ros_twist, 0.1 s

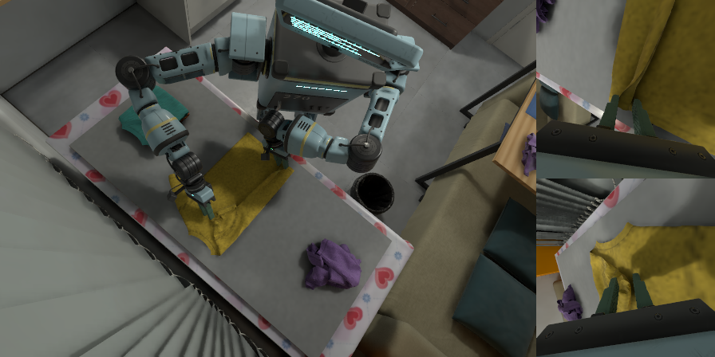R 508 -339 47, 59 32 -74, -47 -62 -63, 25. L 302 -71 49, 35 36 -87, -53 -68 -50, 25. Base. Camera 684 -285 1086, -29 14 -95, -1 99 16

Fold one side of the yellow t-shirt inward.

right_twist: {linear: {x: -0.019, y: -0.022, z: 0.001}, angular: {x: 0.00, y: 0.00, z: 0.00}}
right_gripper: {position: 0.025}
left_twist: {linear: {x: -0.014, y: -0.019, z: 0.002}, angular: {x: 0.00, y: 0.00, z: 0.00}}
left_gripper: {position: 0.025}
cmd_vel: {linear: {x: 0.000, y: 0.000}, angular: {z: 0.00}}
